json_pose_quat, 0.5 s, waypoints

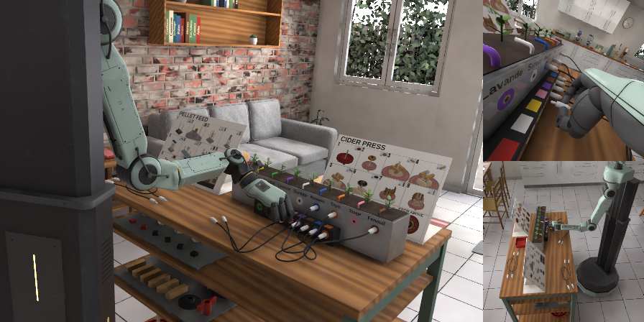R 417 -459 887, 9 -37 -93, -60 -76 25, 0, tips 23 42 128, 25 66 131, 8 54 75, -14 52 67. Base. Camera -909 -567 1468, 94 18 -28, 20 -98 5
{"arm": {"position": [0.417, -0.459, 0.887], "rotation": [0.165, 0.933, -0.303, 0.101], "gripper": 0.000, "thumb": [0.023, 0.042, 0.128], "index": [0.025, 0.066, 0.131], "middle": [0.008, 0.054, 0.075], "ring": [-0.014, 0.052, 0.067]}, "base": [0.000, 0.000, 0.000]}

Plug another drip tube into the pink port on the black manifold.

{"arm": {"position": [0.422, -0.462, 0.878], "rotation": [0.164, 0.934, -0.301, 0.103], "thumb": [0.024, 0.052, 0.124], "index": [0.026, 0.057, 0.127], "middle": [0.008, 0.054, 0.074], "ring": [-0.014, 0.052, 0.066]}}
